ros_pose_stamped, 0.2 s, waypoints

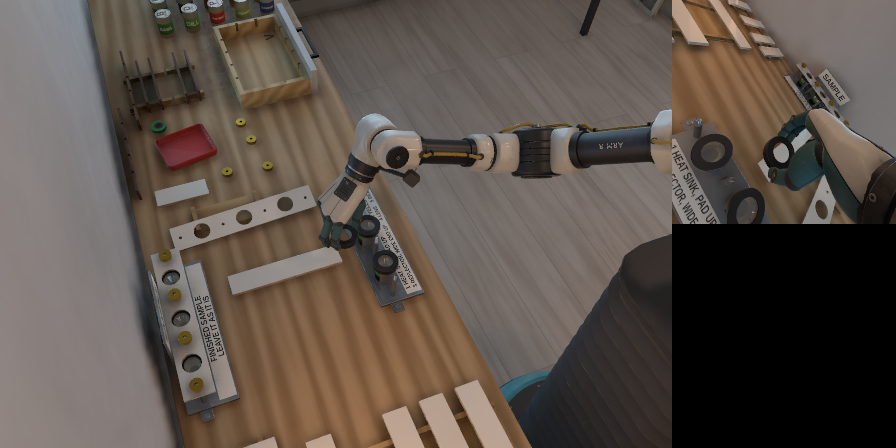R 520 -458 117, 2 1 -100, 89 46 2, 47, tips 15 14 124, 24 77 125, 6 77 125, -10 41 57, -22 41 52. Base. Camera 797 242 1158, -21 -56 -80, -94 35 0
pose: {position: {x: 0.5201, y: -0.4577, z: 0.1168}, orientation: {x: 0.518, y: 0.856, z: 0.007, w: 0.006}}
gripper: {position: 0.0474}
thumb: {thumb_x: 0.0153, thumb_y: 0.0145, thumb_z: 0.1241}
index: {index_x: 0.0238, index_y: 0.0766, index_z: 0.1255}
middle: {middle_x: 0.0063, middle_y: 0.0772, middle_z: 0.1253}
ring: {ring_x: -0.0099, ring_y: 0.0412, ring_z: 0.0570}
little: {little_x: -0.0216, little_y: 0.0411, little_z: 0.0518}
base: {forward: 0.0000, left: 0.0000, turn_left: 0.000}

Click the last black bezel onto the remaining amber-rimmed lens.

pose: {position: {x: 0.4944, y: -0.5081, z: 0.1170}, orientation: {x: 0.591, y: 0.807, z: 0.007, w: 0.006}}
gripper: {position: 0.0324}
thumb: {thumb_x: 0.0171, thumb_y: 0.0406, thumb_z: 0.1188}
index: {index_x: 0.0228, index_y: 0.0633, index_z: 0.1230}
middle: {middle_x: 0.0061, middle_y: 0.0638, middle_z: 0.1219}
ring: {ring_x: -0.0100, ring_y: 0.0413, ring_z: 0.0568}
little: {little_x: -0.0215, little_y: 0.0419, little_z: 0.0510}
base: {forward: 0.0000, left: -0.0001, turn_left: 0.000}
